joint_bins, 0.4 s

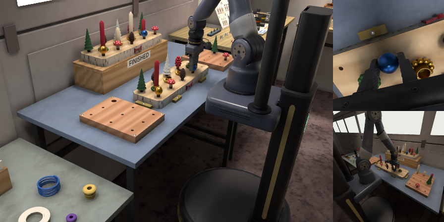R joints 22 29 116 0 35 -21, 355 -117 72, 0 0 -100, 2 100 0, 35. Torso joints 522. Base. Camera -281 1282 680, 42 -76 -49, -86 -50 4

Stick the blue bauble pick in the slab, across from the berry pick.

128 129 128 128 128 128 115 128 128 128 128
